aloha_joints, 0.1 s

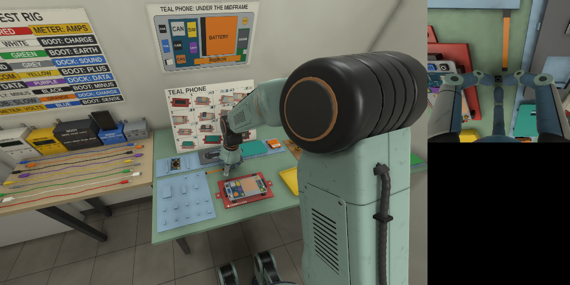R joints -4 18 108 -1 42 34, 439 28 814, 0 0 -100, 87 -49 0, 17, tips 0 -16 132, 14 8 132, -14 8 133. Torso joints 145. Base. Head -14 46. Camera 62 190 1396, 68 -17 -72, -25 -97 0
[-0.061, 0.316, 1.893, -0.014, 0.734, 0.586, 0.12, 0.000, -0.016, 0.132, 0.014, 0.008, 0.132, -0.014, 0.008, 0.133, 0.145, 0.000, 0.000, 0.000, -0.248, 0.798]

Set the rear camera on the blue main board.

[-0.062, 0.330, 1.901, -0.015, 0.712, 0.561, 0.12, 0.000, -0.017, 0.132, 0.014, 0.009, 0.132, -0.014, 0.008, 0.133, 0.145, 0.000, 0.000, 0.000, -0.249, 0.798]
